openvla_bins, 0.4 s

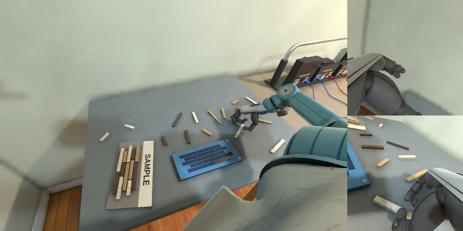R 295 58 701, -22 88 43, -79 -42 45, 8, tips 17 30 106, 18 64 108, 6 43 74. L -337 -133 100, 49 -14 86, 86 28 -44, 96, tips 15 12 123, 21 -106 124, 4 -106 125. Base. Head -41 44. Camera 1407, 0 -71 -70

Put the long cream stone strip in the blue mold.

124 140 132 128 129 129 15 128 129 128 128 129 128 128 129 128 128 128 128 128 128 128 255 128 128 128 128 128 128 128 128 128 128 128 128 128 128
